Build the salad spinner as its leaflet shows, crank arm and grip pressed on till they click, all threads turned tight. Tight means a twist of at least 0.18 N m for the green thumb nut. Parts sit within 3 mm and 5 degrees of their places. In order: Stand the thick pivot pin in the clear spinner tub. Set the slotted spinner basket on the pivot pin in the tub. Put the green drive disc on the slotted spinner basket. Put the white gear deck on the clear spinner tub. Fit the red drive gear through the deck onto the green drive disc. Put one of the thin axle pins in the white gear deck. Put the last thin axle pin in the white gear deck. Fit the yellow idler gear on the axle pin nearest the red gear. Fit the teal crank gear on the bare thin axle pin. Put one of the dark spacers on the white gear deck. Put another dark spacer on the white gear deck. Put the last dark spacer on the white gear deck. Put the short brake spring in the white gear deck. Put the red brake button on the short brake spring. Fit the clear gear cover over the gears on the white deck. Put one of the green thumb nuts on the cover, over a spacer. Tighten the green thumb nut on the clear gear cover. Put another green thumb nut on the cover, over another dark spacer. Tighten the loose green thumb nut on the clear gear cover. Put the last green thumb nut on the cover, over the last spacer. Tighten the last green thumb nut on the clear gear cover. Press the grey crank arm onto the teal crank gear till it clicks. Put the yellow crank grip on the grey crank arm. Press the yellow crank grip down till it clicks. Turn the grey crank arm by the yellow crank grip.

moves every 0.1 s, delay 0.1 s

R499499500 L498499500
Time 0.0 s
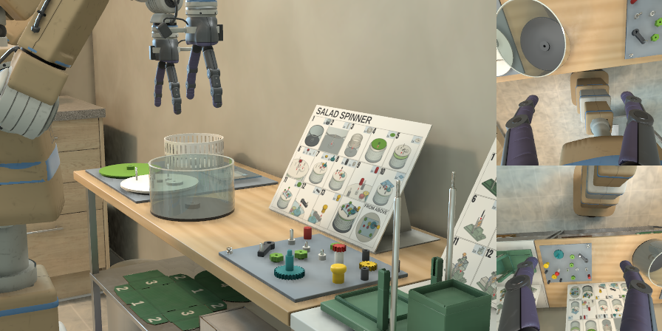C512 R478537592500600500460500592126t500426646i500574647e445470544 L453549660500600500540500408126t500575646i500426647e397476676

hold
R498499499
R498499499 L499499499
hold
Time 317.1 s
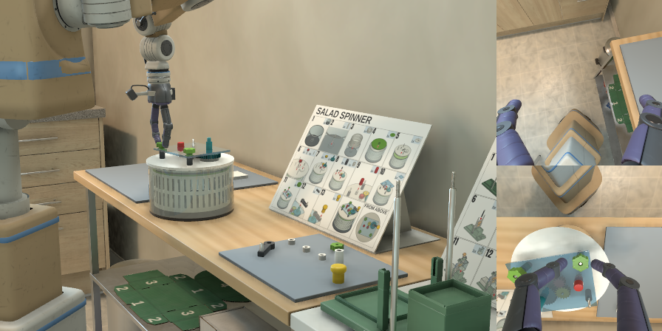C512 R443578707502600499454502589036t500473646i500526647e469483668 L340561750484589543594500534126t500595633i500406634e311465726

R499500500t500506500i500495500
R500501500500499500500
Rt500506500i500495500
R500500499t500506500i500495500
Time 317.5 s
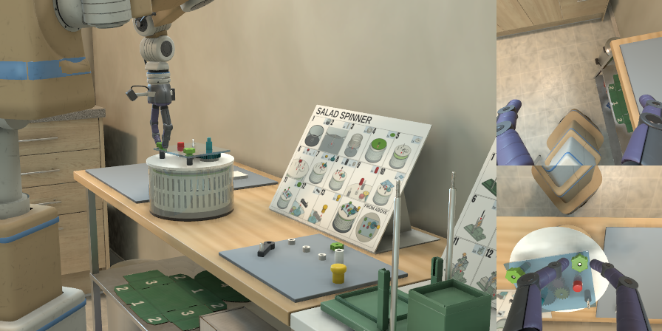C512 R443579707502600499454502589029t500477646i500523647e468483668 L340561750484589543594500534126t500595633i500406634e311465726

Rt500506500i500495500
Rt500506500i500495500
Rt500506498i500493498
Rt500516492i500476489
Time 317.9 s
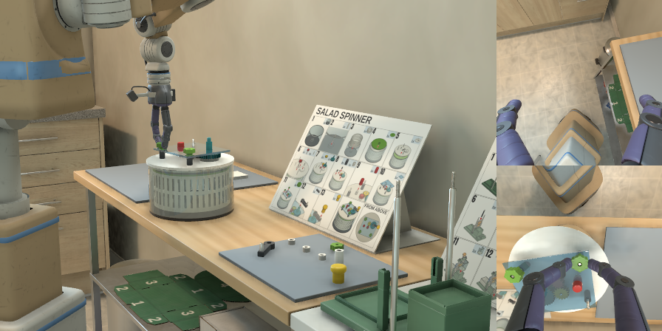C512 R443579707502600499453502588020t500483647i500519647e468484668 L340561750484589543594500534126t500595633i500406634e311465726

Rt500526486i500463479
Rt500529484i500460475
Ri500460476
hold
R499498498500507500500
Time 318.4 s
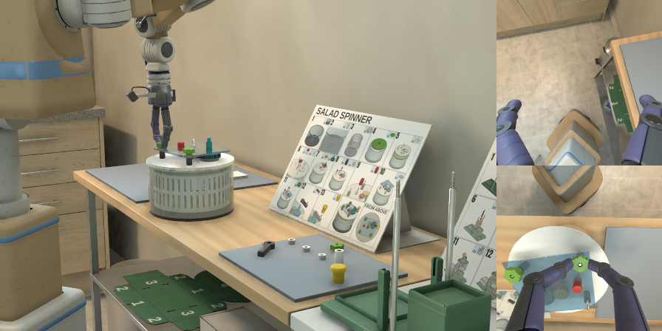C512 R443579708502600499453502588016t500485645i500518646e468484668 L340561750484589543594500534126t500595633i500406634e311465726

R499498499500513500500
R499498499500517500500
R499498498500516500500
R499497498500511500500
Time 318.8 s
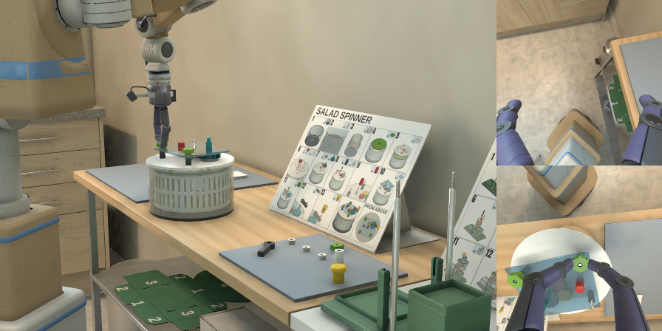C512 R444579708501600499469502595016t500485645i500518646e469485668 L340561750484589543594500534126t500595633i500406634e311465726

hold
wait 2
Rt500515494i500478491
Rt500499500i500499500
Rt500498500i500502500
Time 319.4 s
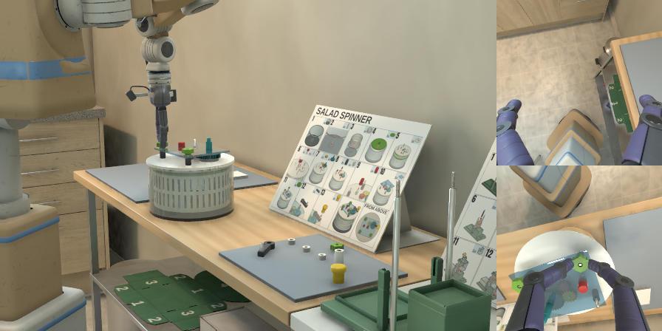C512 R444579708501600499475502597018t500484646i500519646e469485668 L340561750484589543594500534126t500595633i500406634e311465726

Rt500496500i500503500
Rt500490500i500508500
Rt500489500i500508500
Rt500493500i500506500
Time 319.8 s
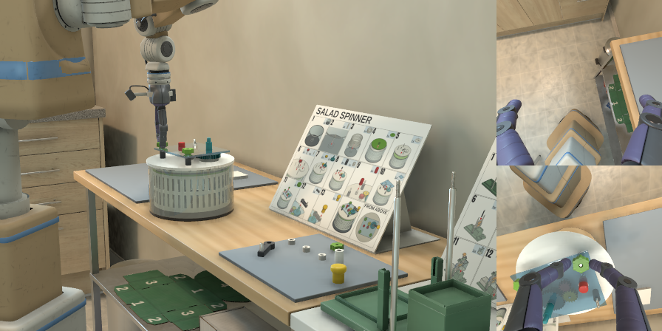C512 R443579708501600499476502597034t500475646i500526647e469485668 L340561750484589543594500534126t500595633i500406634e311465726

Ri500501500
R500496498
R500489498
R508483493500498500500t500499500i500501500e507487494
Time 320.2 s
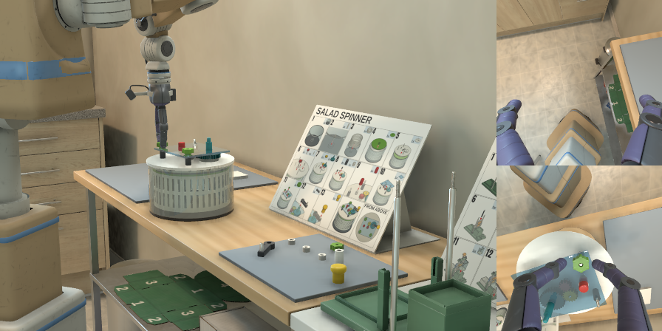C512 R443577707501600498476502597038t500472646i500527647e469484668 L340561750484589543594500534126t500595633i500406634e311465726

R524480485500495500500i500501500e518483485
R541482475500492500500
R552487468500489500500
R557494464500488500500
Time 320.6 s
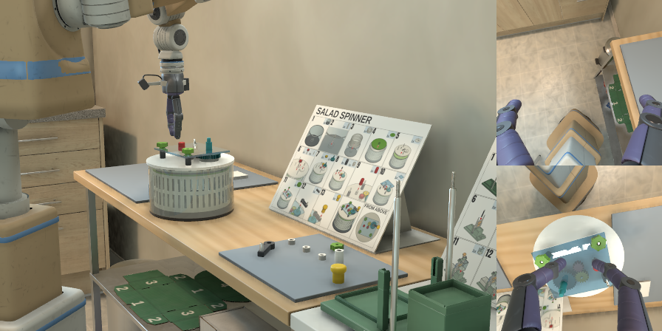C512 R458571699501600499465501594040t500471646i500528647e481478657 L340561750485589543594500534126t500595633i500406634e311465726

R558499462500488500500
R556505460500487500500e531500455
R552511459500487500500e525505458
R551516458499488500500e522509458
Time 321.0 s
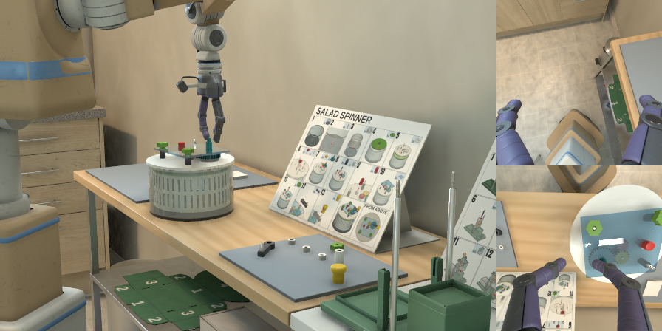C512 R482573683501600500449500586040t500471646i500528647e495478637 L340561750484589543594500534126t500595633i500406634e311465726

R549519457499488500500e519516458
R547520459500488500500e515519460
R548521457500487499500e512522460
R547520456500487499500e509519461
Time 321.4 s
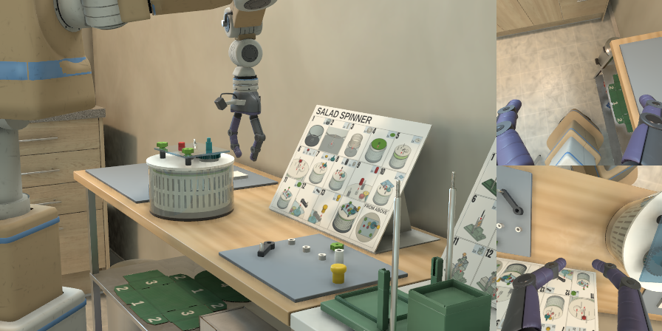C512 R503582665500600500435500576040t500471646i500528647e502486618 L340561750484589543594500534126t500595633i500406634e311465726

R545519455500488499500e506517465
R542520453500488499500e502515469
R540520451500487499500e499516471
R538520450500487499500e499513476
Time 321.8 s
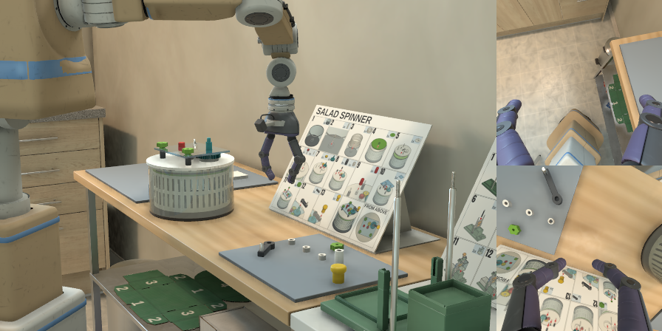C512 R522591646500600500422500563040t500471646i500528647e504493603 L340561750484589543594500534126t500595633i500406634e311466726

R538519449500487499500e499511482
R538519449500488499500
R537519449500488500500
R532516456501489499500
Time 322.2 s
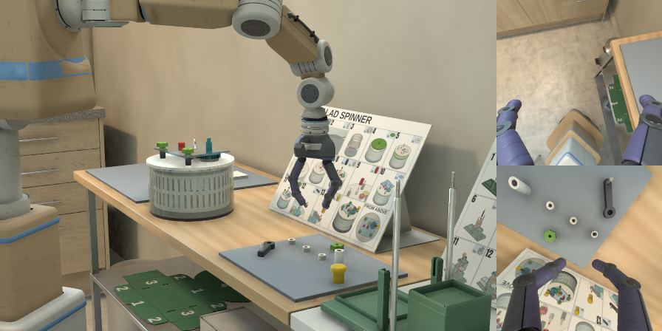C512 R538601624499600500412499548040t500471646i500528647e503497597 L340561750484589543594500534126t500595633i500406634e310466726

R524512467501491499500
R515507478500495499500
hold
hold
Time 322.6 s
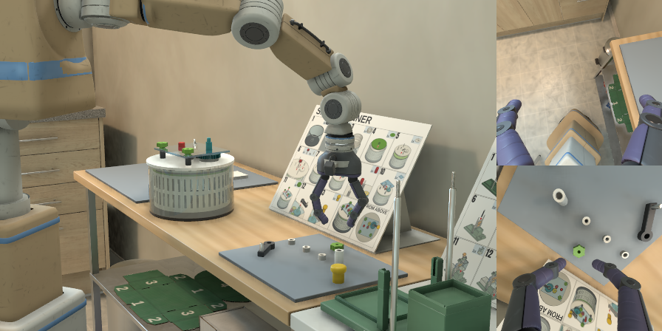C512 R546605614499600500409499540040t500471646i500528647e503500599 L340561750484589543594500534126t500595633i500406634e310466726

R498498500500500499500
hold
hold
hold
hold
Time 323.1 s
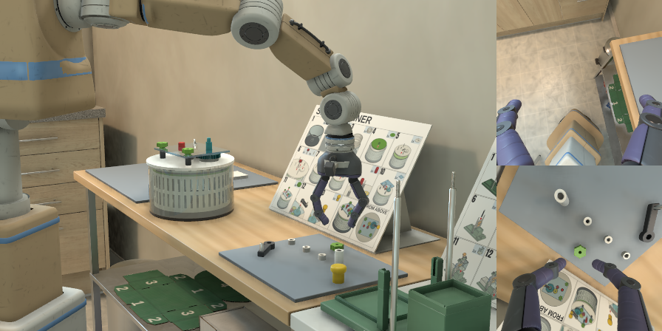C512 R546605614500600500409500540040t500471646i500528647e503500599 L340561750484589543594500534126t500595633i500406634e310466726

R497497501
hold
hold
hold
R499508499500501500500
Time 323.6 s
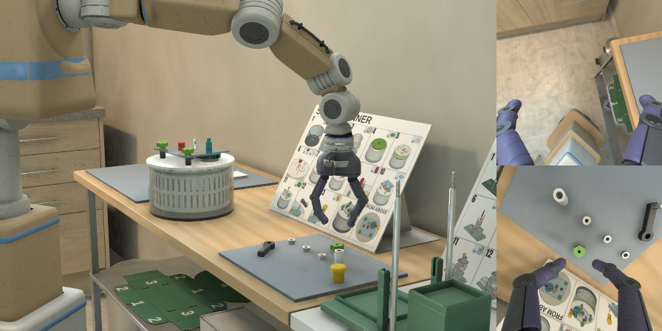C512 R546605615500600500409500541040t500471646i500528647e503500598 L340561750484589543594500534126t500595633i500406634e310466726

R499519499
R498524499500501500500
R498523500
R498519500
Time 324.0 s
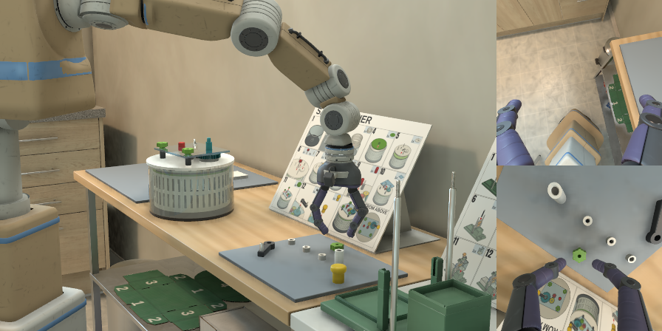C512 R546613614499600500409499542040t500471646i500528647e502507604 L340561750484589543594500534126t500595633i500406634e310466726

R498513500
R498506499
hold
hold
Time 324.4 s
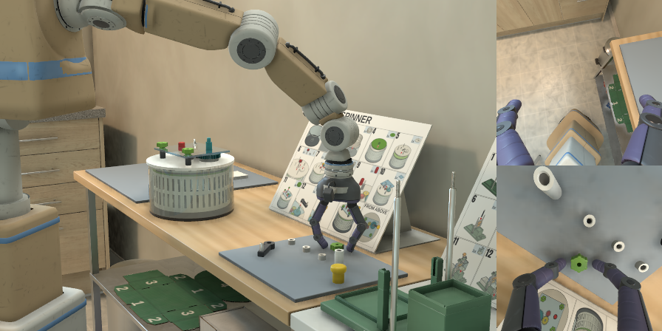C512 R546618614500600500409500542040t500471646i500528647e501511605 L340561750484589543594500534126t500595633i500406634e310466726

Rt500505500i500495500
hold
hold
Rt500504500i500495500
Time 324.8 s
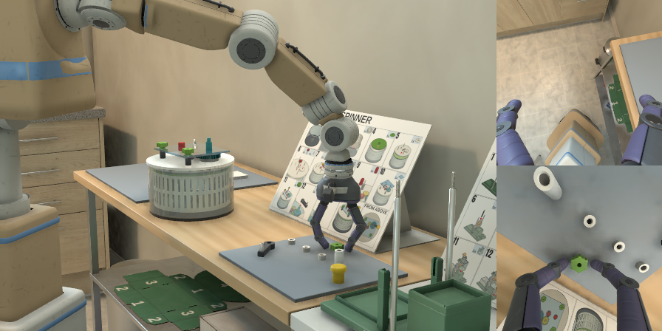C512 R546618614500600500409500542032t500476646i500524646e501511605 L340561750484589543594500534126t500595633i500406634e310466726

Rt500504500i500495500
Rt500504500i500495500
Rt500504500i500495500
Rt500504500i500495500
Rt500502499i500496499
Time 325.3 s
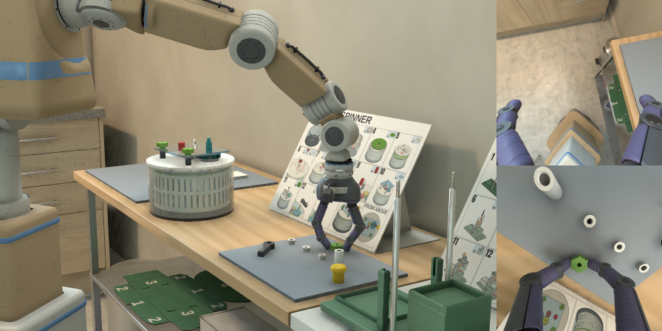C512 R546618614500600500409500542023t500480646i500520647e501511605 L340561750484589543594500534126t500595633i500406634e310466726

Rt500508497i500486495
Rt500514494i500478490
Rt500517493i500475489
R498496500t500517493
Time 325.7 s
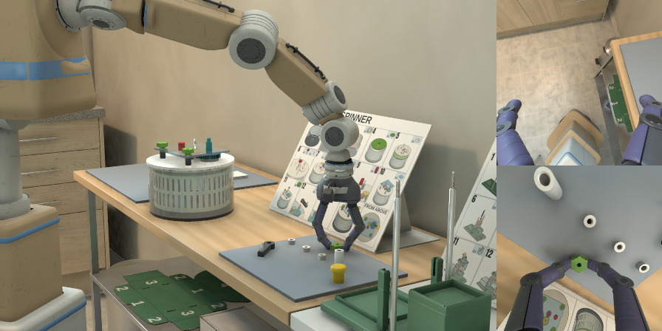C512 R546618614500600500409500542020t500481646i500518646e501511605 L340561750484589543594500534126t500595633i500406634e310466726

R498490500
R498483499
R498480499
R498482499
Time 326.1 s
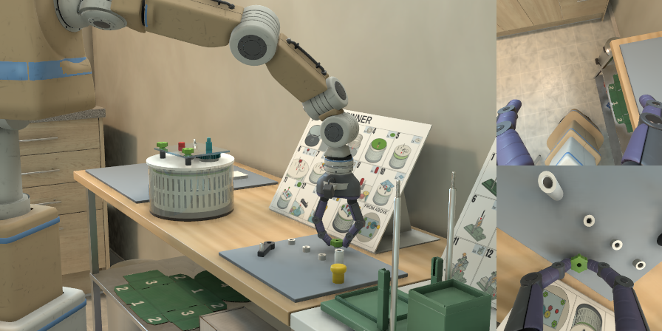C512 R546614614500600500409500542019t500482645i500517646e502506603 L340561750484589543594500534126t500595633i500406634e310466726

R498488500
hold
hold
R498498499
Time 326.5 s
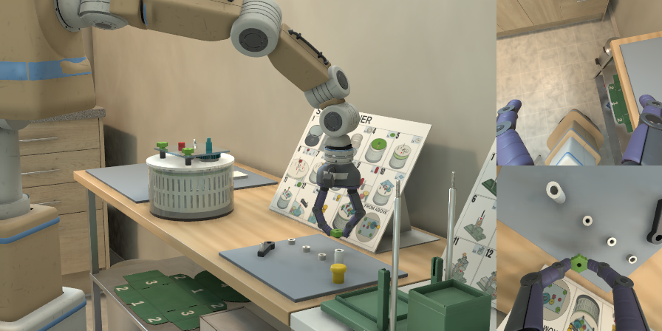C512 R546611615500600500409500542019t500482645i500517646e502504602 L340561750484589543594500534126t500595633i500406634e310466726

R497497501500498500500
R491491514500487500500
R483485529500474500500
R477480542500464499500e502488505
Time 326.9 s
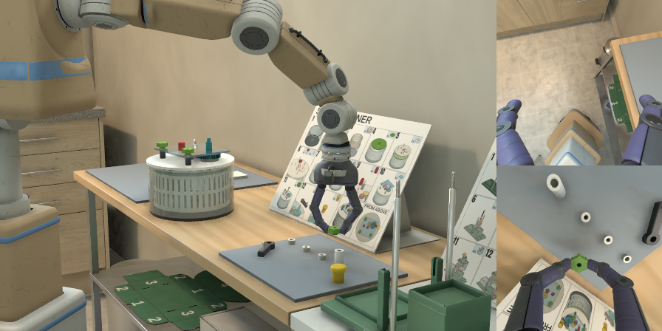C512 R542608621500600500403500524019t500482645i500517646e503501602 L340561750484589543594500534126t500595633i500406634e310466726

R473477549500458500500e501491510
R471476552500455500500e501489517
R470475553500453500500e501489523
R470476550500454500500e500490526
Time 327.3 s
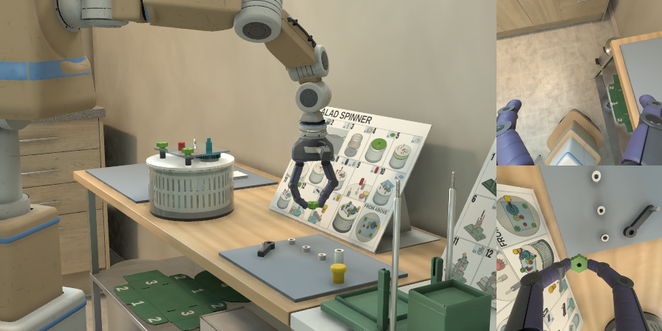C512 R531599642500600500408501461019t500482645i500517646e503496606 L340561750484589543594500534126t500595633i500406634e310466726

R469476550500454500500e500488532
R468477549500455500500e497487535
R466476549500454500500
R464476548500455500500
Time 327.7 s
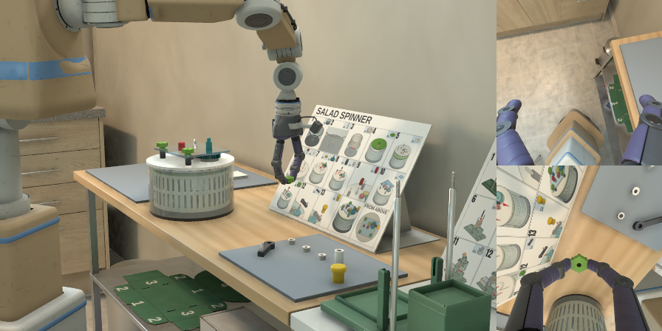C512 R518590663500600501452501412019t500482645i500517646e502491619 L340561750484589543594500534126t500595633i500406634e311466726

R463476547500454500500
R463477547500454500500
R462478547500454500500
R461479545500455500500
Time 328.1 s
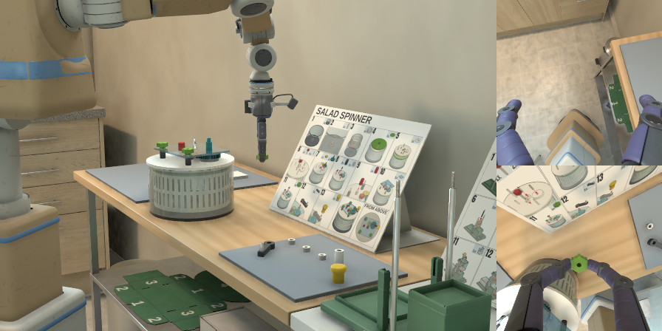C512 R503581684500600500517500402019t500482645i500517646e497485635 L340561750484589543594500534126t500595633i500406634e311466726

R459479544500454500500
R458479544500454500500
R458482542501455500500
R455485542501454500500
